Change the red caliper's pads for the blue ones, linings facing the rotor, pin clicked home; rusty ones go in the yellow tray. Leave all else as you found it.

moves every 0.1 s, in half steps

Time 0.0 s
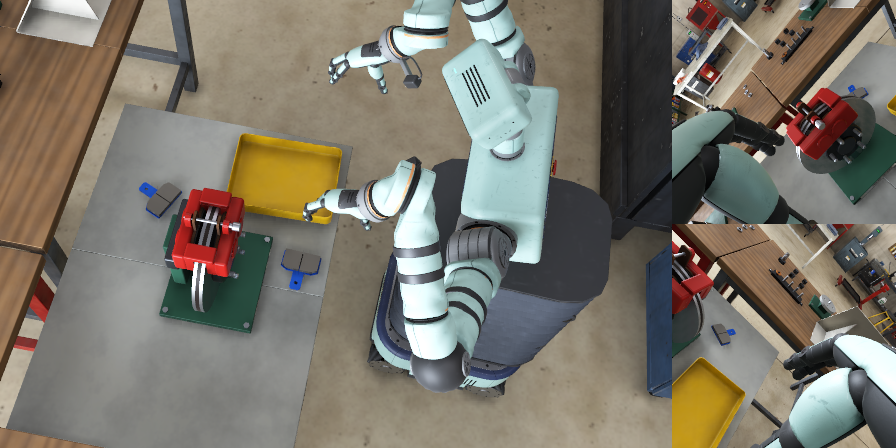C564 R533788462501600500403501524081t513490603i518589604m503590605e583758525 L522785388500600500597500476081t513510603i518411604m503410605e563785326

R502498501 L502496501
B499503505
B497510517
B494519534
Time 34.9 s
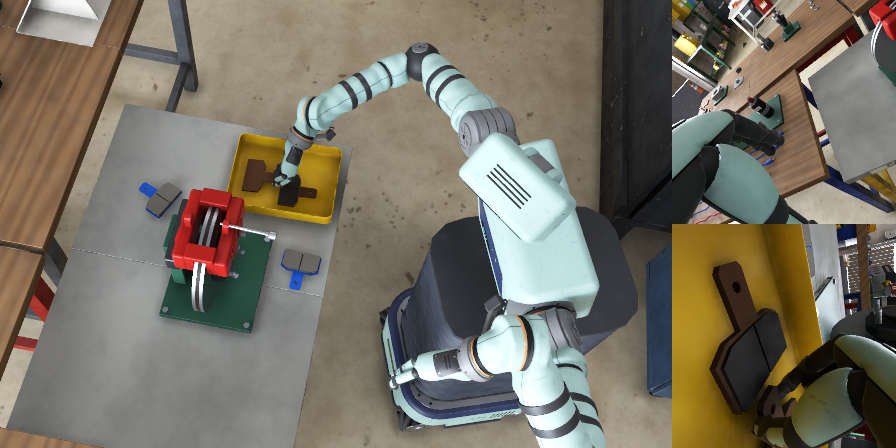C564 R494903474450586507486500401012t514522605i513556605m506537553e580854528 L555785321500600500599500514081t513510603i518411604m503410605e616786278

Ri501501500
Rt500499500i501502500
Rt500498500
Rt500494500i500505500m500500501
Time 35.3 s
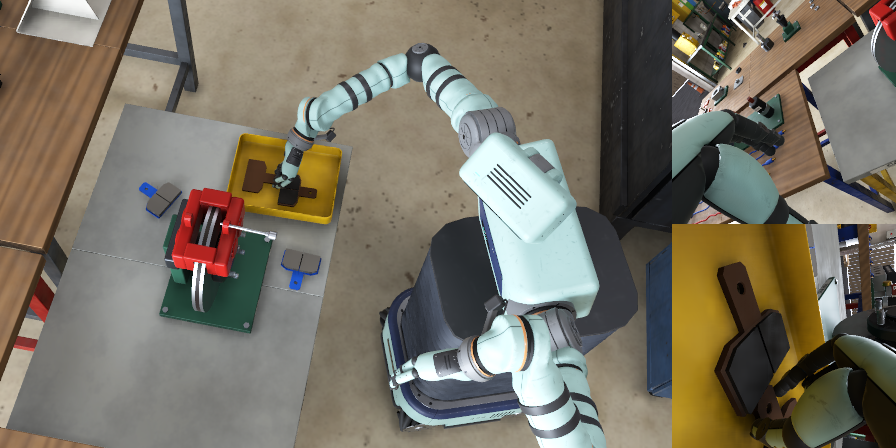C564 R494903474450586507486500401015t514520605i514558606m506537553e581854528 L555785321500600500599500514081t513510603i518411604m503410605e616786278

Rt499492500i499507500m500499505
Rt499494500m500500505
Rm500500505
Rm500500505
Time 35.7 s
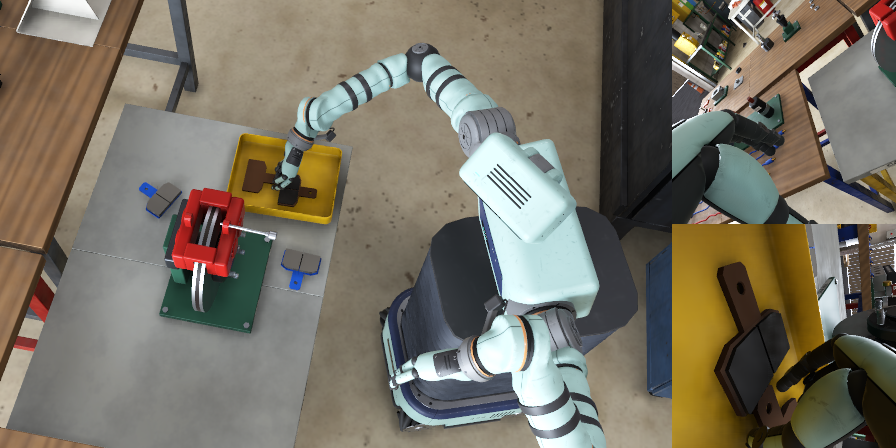C564 R494903474450586507486500401025t513513605i513565606m506537558e581854528 L555785321500600500599500514081t513510603i518411604m503410605e616786278

R502486499
R502472499
R502456501
R502440501
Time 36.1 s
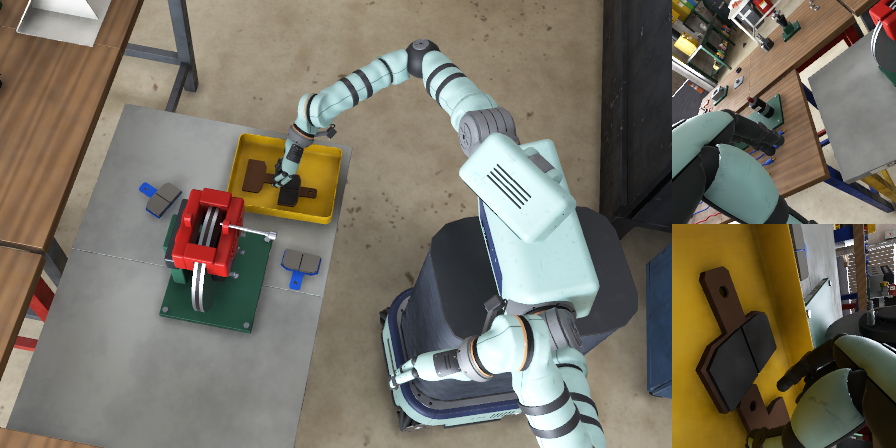C564 R494898474450586507486500401025t513513605i513565606m506537562e580850529 L555785321500600500599500514081t513510603i518411604m503410605e616786278

R502440499
R502454499
R502472499
hold
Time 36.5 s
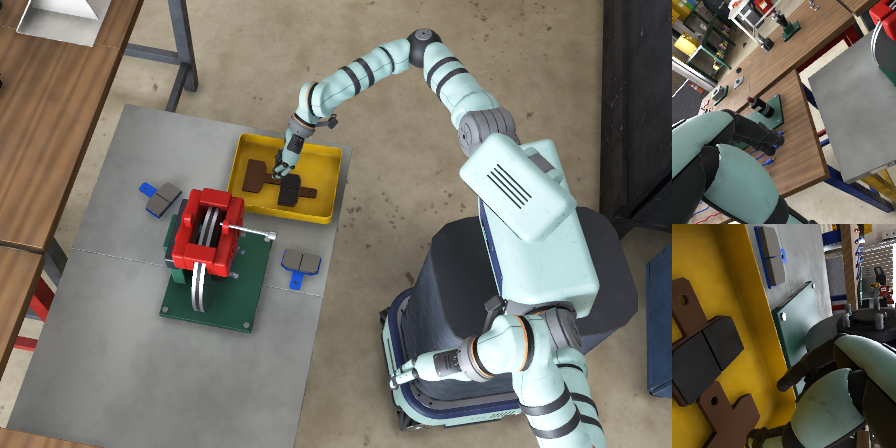C564 R494888474450586507486500401025t513513605i513565606m506537562e580844531 L555785321500600500599500514081t513510603i518411604m503410605e616785278

hold
R502496501
B502496501
B507486505
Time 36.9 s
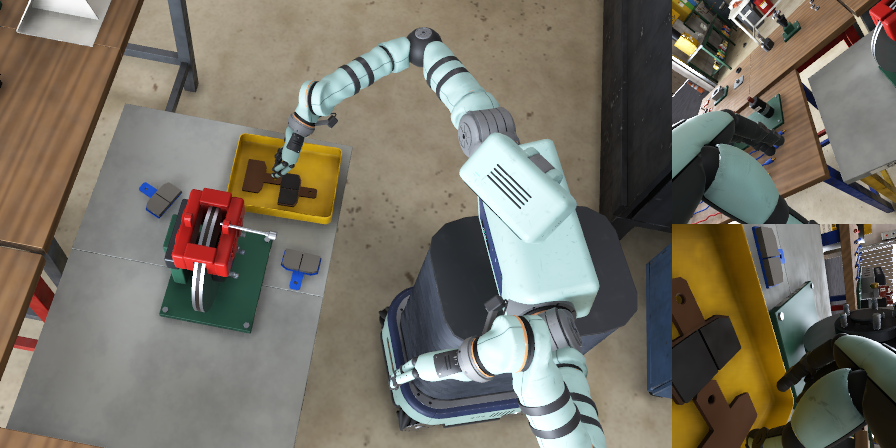C564 R494887474450586507486500401025t513513605i513565606m506537562e579844531 L555785321500600501599500514081t513510603i518411604m503410605e616786278

B513473510
B519461513
B523453515
B524449517
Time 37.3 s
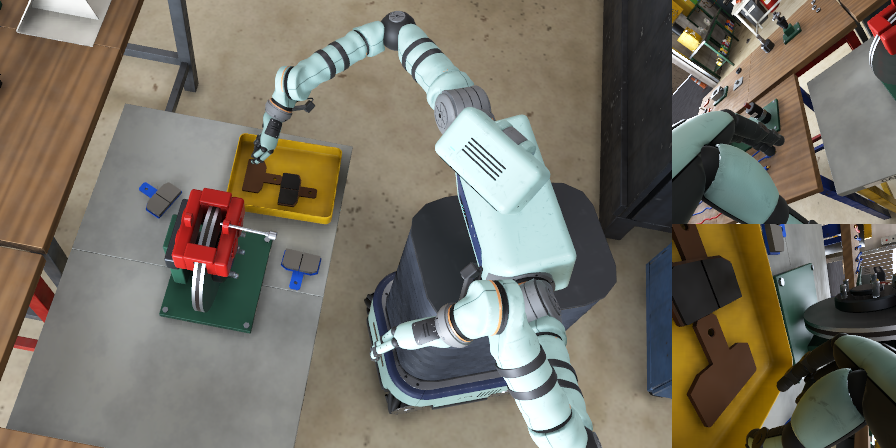C564 R481888483450586505490500401025t513513605i513565606m506537562e565844543 L548785333500600500598500518081t513510603i518411604m503410605e610785292

R502496499 B523451517
B521457514
B517467511
B510479507
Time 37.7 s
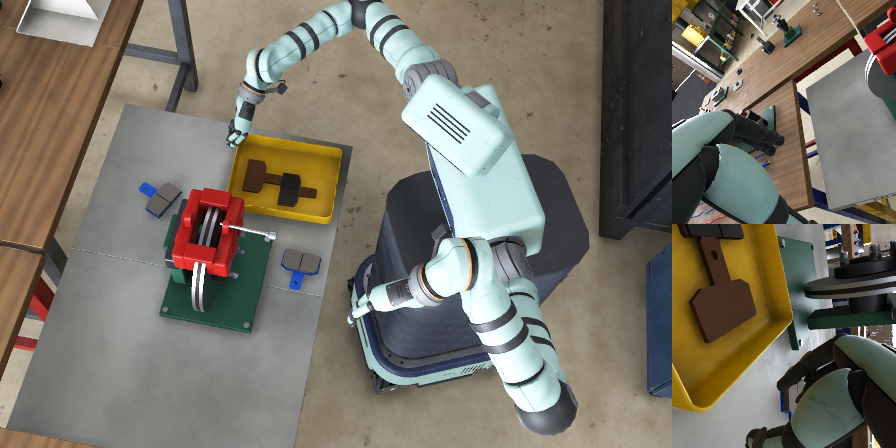C564 R465888495450587502494499400025t513513605i513565606m506537562e547844557 L538785348500600500597500523081t513510603i518411604m503410605e604786308

B504491503
hold
hold
R502498499
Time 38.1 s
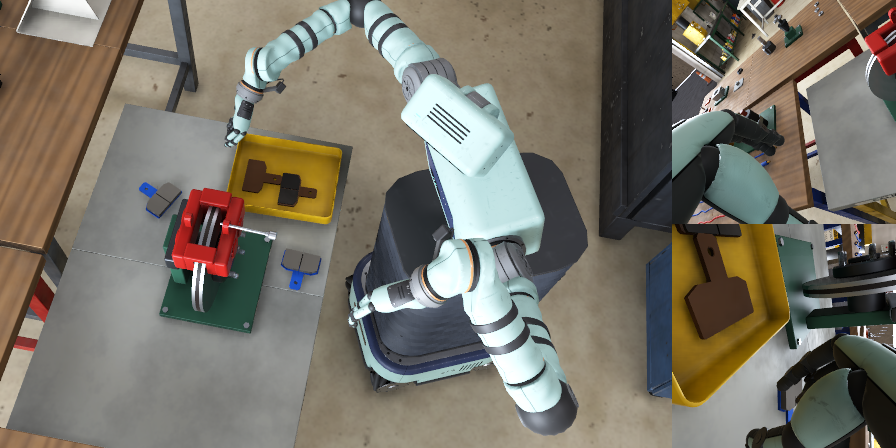C564 R465887494450586503495500400025t513513605i513565606m506537562e545844559 L540785347500600501597500523081t513510603i518411604m503410605e603786310

hold
hold
hold
hold
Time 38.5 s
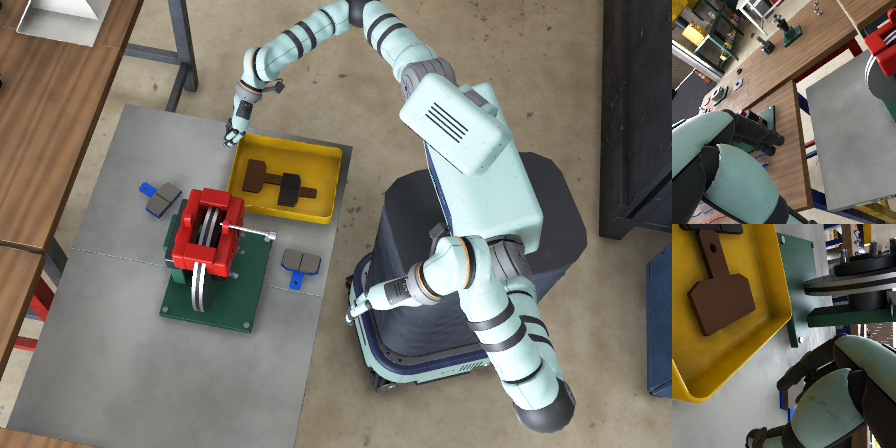C564 R464888495450586502495500400025t513513605i513565606m506537562e545844559 L538785348500600500597500523081t513510603i518411604m503410605e603785310

hold
hold
Ri500501500
Rt500497501i500505501m499500505
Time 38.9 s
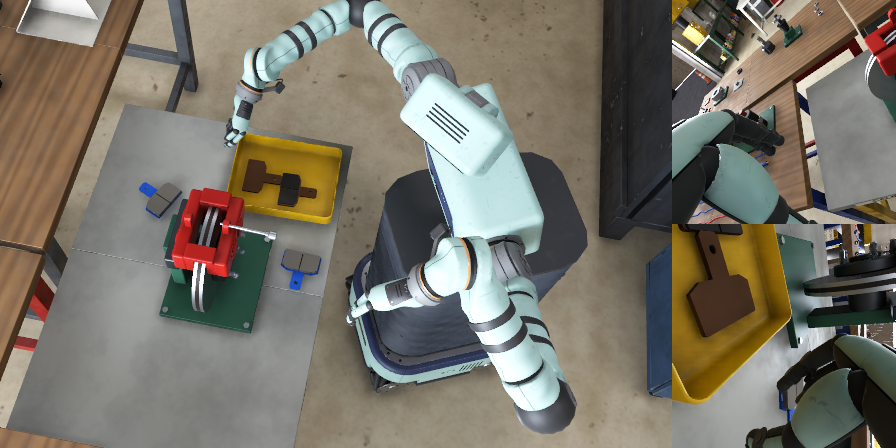C564 R464888495450586502495500400026t513513605i513565606m506537562e545844559 L539785348500600500597500523081t513510603i518411604m503410605e603786310

Rt499490501i501513501m499502520
Rt500482500i504518500m498521537
Rt500481498i505518498m498549537
Rt500486497m499550522
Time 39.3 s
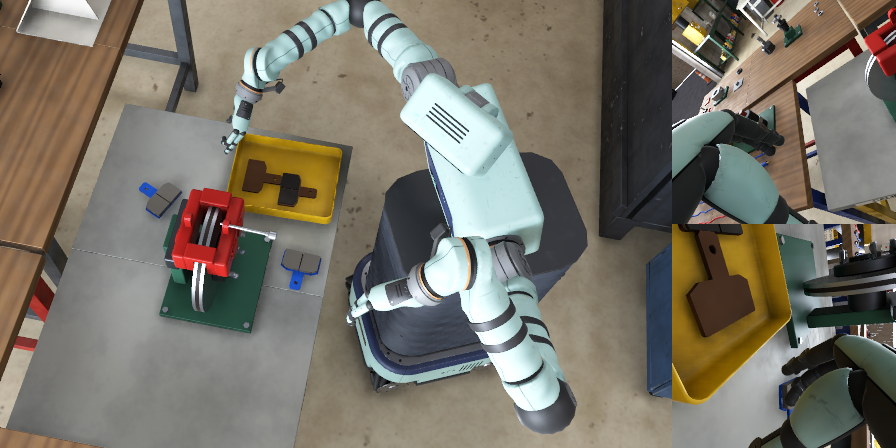C564 R464888495450586502495500400069t513494605i517586605m503567604e545844559 L539785348500600500597500523081t513510603i518411604m503410605e603786310

Rm500529506
Rm501514499
hold
Ri500501500m500504500
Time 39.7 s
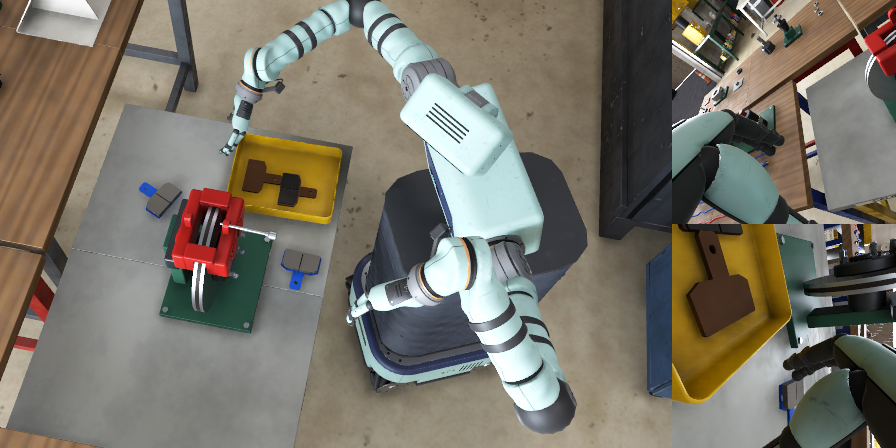C564 R464888495450586502495500400081t512490603i518589604m504589605e545844559 L539785348500600500597500523081t513510603i518411604m503410605e603786310

hold
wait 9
R502496499t500502501i500499500
R496492495498508494500t500510502i500493501m500494500
R491486490497516489500i500489501m500488500
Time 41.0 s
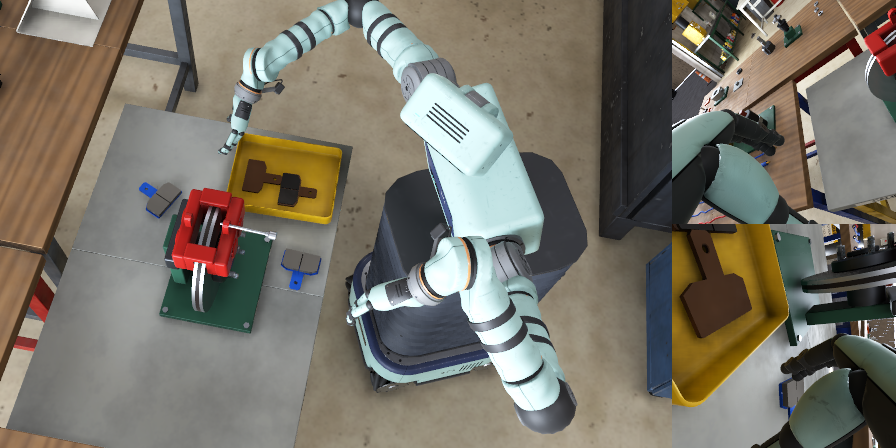C564 R464887494453588504490499400077t512495604i518582606m503586606e544843559 L539785348500600500597500523081t513510603i518411604m503410605e603786310

R483476486497524482500i500492500m500489500
R478472482495532476500t500504500m500495500
R474470477494540475500t500503500i500501499m500495500
R473470475494542473500t500503500i500499500
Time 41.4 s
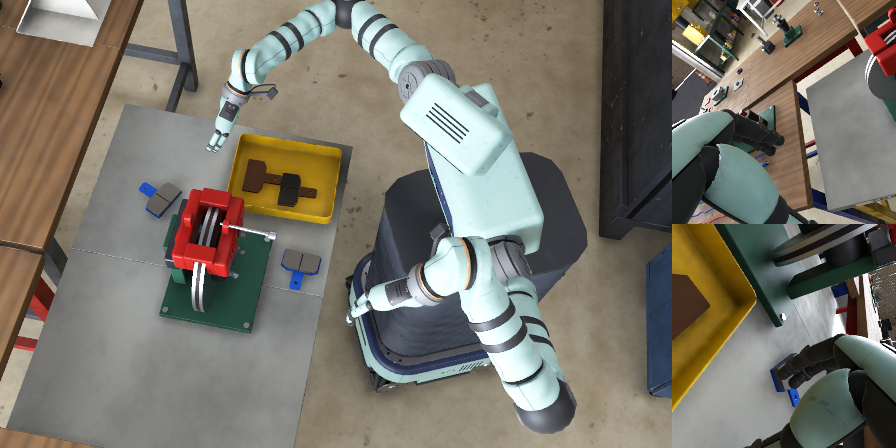C564 R459882490471595511465500406063t513501605i518576606m503577606e535840555 L539785348500600500597500523081t513510603i518411604m503410605e603785310

R474472477494544473500t500503500i500499500
R472476477494546475500t500501500i500500499m500500499
R472478477496546478500t500508500i500496500m500498500
R474482477498548480500t500499500i500502500m500499500
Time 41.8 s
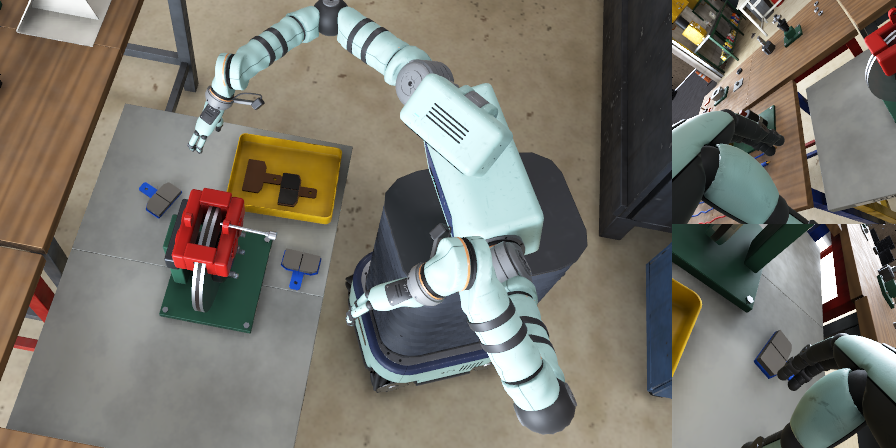C564 R453878485494599514435507424056t513506605i518574606m503574605e525838547 L539785348500600500597500523081t513510603i518411604m503410605e603786310

R475486478499550482500t500507500i500496500m500497500
R473488479497550484500t500498500i500501500m500501500
R475490478498550486500m500501500
R475494478499550490500i500501500
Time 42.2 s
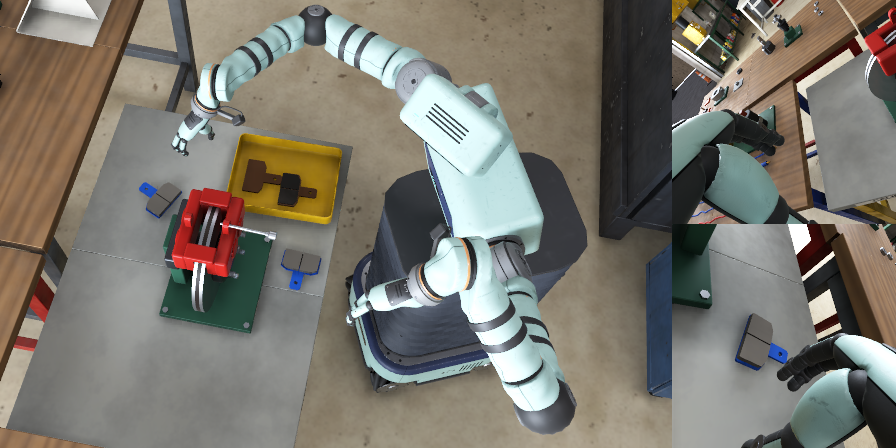C564 R448877481510599512415515449056t513506605i518574606m503574605e516837539 L539785348500600500597500523081t513510603i518411604m503410605e603786310

R475498478500552494500
R477500478501552496500
R477502478500552500500
R477504480501552504500
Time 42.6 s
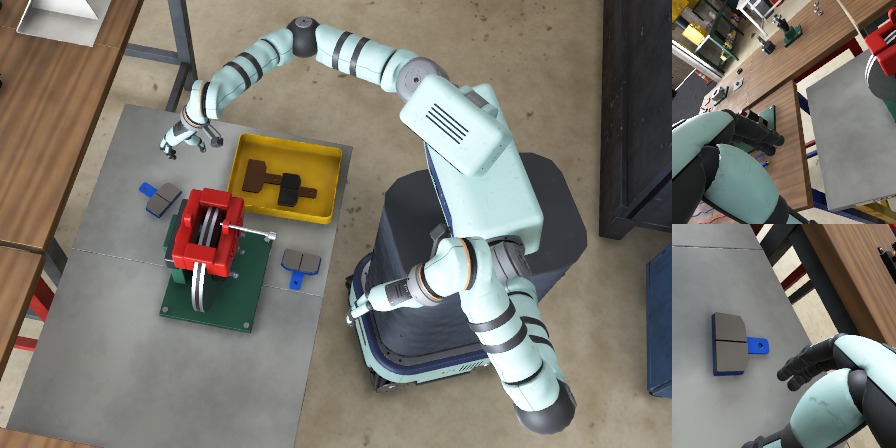C564 R442877475518598506402519491058t512504605i518574606m503574605e509836529 L539785348500600500597500523081t513510603i518411604m503410605e603786310

R477506480502552508500
R479510479501550510500
R479512479502550514500
R479514479501550516500
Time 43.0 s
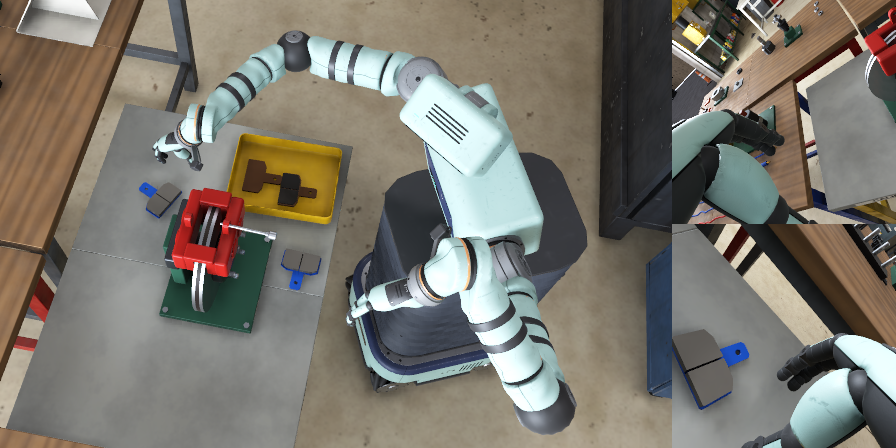C564 R437880471513599502404512525058t512504605i518574606m503574605e505837520 L539785348500600500597500523081t513510603i518411604m503410605e603786310

R481520479502548520500
R480526477502544520500
R479536473501532516500
R479546471501520510500
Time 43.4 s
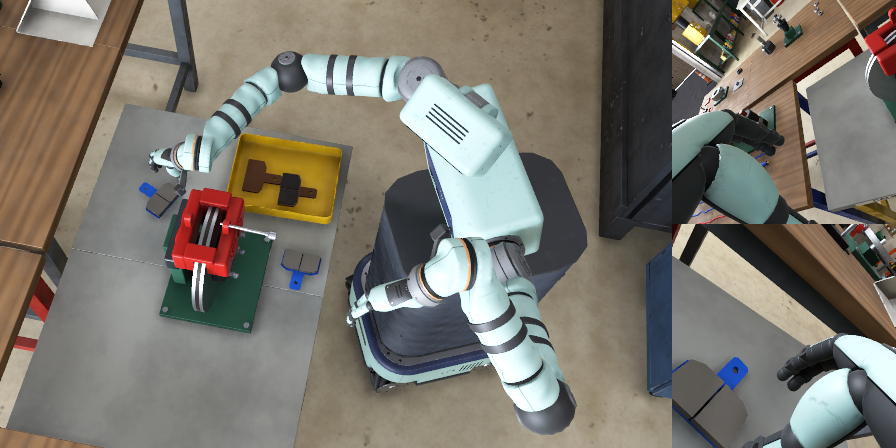C564 R431888464499600501417499556058t512504605i518574606m503574605e502841508 L539785347500600500597500523081t513510603i518411604m503410605e603786310

R482544476502510506500
R488534483
R495516491
hold
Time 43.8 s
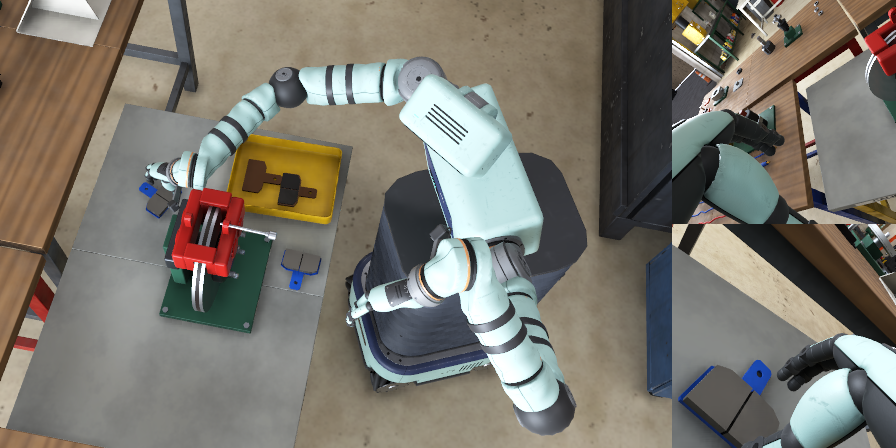C564 R428895461498600502419497558058t512504605i518574606m503574605e501844500 L539785347500600500597500523081t513510603i518411604m503410605e603786310

hold
hold
hold
Li499500500m500506500
Li498500500m500528495
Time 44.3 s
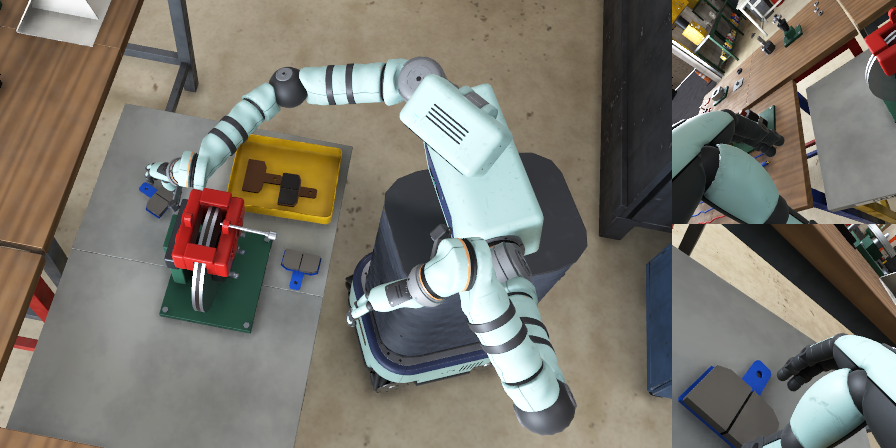C564 R428895461498600502419497558058t512504605i518574606m503574605e501844500 L539785347500600500597500523081t513510603i517411604m503414605e603786310

Li496500500m501547477
Li496500500m501543464
Lm503524467
Lm502508481
